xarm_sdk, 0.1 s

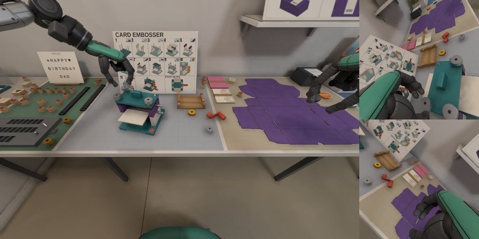R 421 -338 214, 0 0 -100, 98 20 0, 24, tips 15 27 125, 23 66 126, 6 67 126, -10 41 66, -21 39 59. L 606 213 165, -2 0 -100, -51 86 1, 32, tips 15 -24 124, 24 -71 126, 7 -70 125, -10 -40 66, -22 -39 60. Base. Head 0 32. Camera 198 0 388, 69 0 -72, 0 -100 0
right.set_servo_cartesian([421.0, -338.2, 213.9, -179.9, 0.1, 101.4])
right.set_gripper_position(213)
right.move_thumb(14.8, 27.2, 124.8)
right.move_index(23.5, 66.0, 125.6)
right.move_middle(6.2, 66.5, 125.8)
right.move_ring(-9.9, 40.7, 66.2)
right.move_little(-20.9, 39.0, 59.2)
left.set_servo_cartesian([606.0, 213.4, 165.4, 179.3, -1.1, -149.7])
left.set_gripper_position(281)
left.move_thumb(14.6, -23.7, 124.3)
left.move_index(23.7, -70.7, 125.6)
left.move_middle(6.7, -70.4, 125.0)
left.move_ring(-10.1, -40.4, 66.0)
left.move_little(-21.6, -39.2, 59.5)
base.move(0.0, 0.0, 0.0)
head.move(-0.1, 31.7)

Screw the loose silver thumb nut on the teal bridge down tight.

right.set_servo_cartesian([421.1, -338.3, 213.8, -179.9, 0.1, 101.4])
right.set_gripper_position(217)
right.move_thumb(14.7, 27.3, 124.8)
right.move_ring(-10.0, 40.7, 66.4)
right.move_little(-21.3, 38.9, 58.6)
left.set_servo_cartesian([610.5, 214.4, 165.4, 178.9, -0.8, -139.6])
left.set_gripper_position(280)
left.move_thumb(14.7, -23.5, 124.4)
left.move_index(23.7, -71.3, 125.5)
left.move_middle(6.9, -70.5, 125.0)
left.move_ring(-10.1, -40.7, 65.3)
left.move_little(-21.3, -38.8, 59.0)
base.move(0.0, -0.1, 0.0)
head.move(0.0, 31.7)
